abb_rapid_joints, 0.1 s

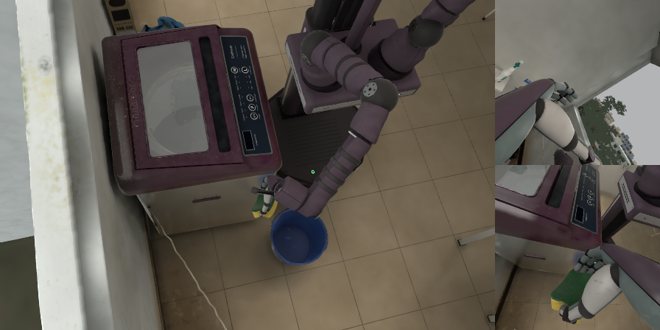R joints -26 61 -74 91 30 71 162, 486 -468 954, 24 -30 -92, -88 34 -34, 71, tips 16 -1 140, 21 84 140, 4 86 140, -12 89 136, -28 82 121. L joints -19 -12 -7 94 64 44 14, 489 78 1555, 0 -99 10, -100 0 -1, 114, tips 15 24 137, 21 -109 141, 4 -109 141, -13 -110 136, -28 -111 118. Torso joints 578. Camera 830 -706 2386, -32 14 -94, 23 97 7
T_ROB_R: MoveAbsJ [-26.4,60.9,-73.6,91.3,30.3,70.5,162.4], vmax, fine, tool0;
T_ROB_R: g_MoveTo 71.1;
T_ROB_R: Set_thumb [15.7,-0.9,139.7];
T_ROB_R: Set_index [20.9,84.5,140.2];
T_ROB_R: Set_middle [4.1,86.1,140.4];
T_ROB_R: Set_ring [-12.3,88.9,136.0];
T_ROB_R: Set_little [-27.8,81.8,120.8];
T_ROB_L: MoveAbsJ [-18.6,-12.1,-6.7,94.4,64.3,44.2,14.0], vmax, fine, tool0;
T_ROB_L: g_MoveTo 114.2;
T_ROB_L: Set_thumb [15.0,24.4,137.4];
T_ROB_L: Set_index [21.1,-109.3,140.6];
T_ROB_L: Set_middle [4.0,-109.3,140.5];
T_ROB_L: Set_ring [-12.5,-110.0,135.9];
T_ROB_L: Set_little [-28.0,-111.1,118.1];
Set_torso [578.5];

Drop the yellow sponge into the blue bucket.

T_ROB_R: MoveAbsJ [-23.1,64.0,-66.8,90.9,36.5,64.7,162.5], vmax, fine, tool0;
T_ROB_R: g_MoveTo 56.3;
T_ROB_R: Set_thumb [15.0,3.4,139.7];
T_ROB_R: Set_index [20.9,82.8,140.1];
T_ROB_R: Set_middle [4.1,83.3,139.7];
T_ROB_R: Set_ring [-12.1,88.2,136.0];
T_ROB_R: Set_little [-27.8,82.3,120.8];
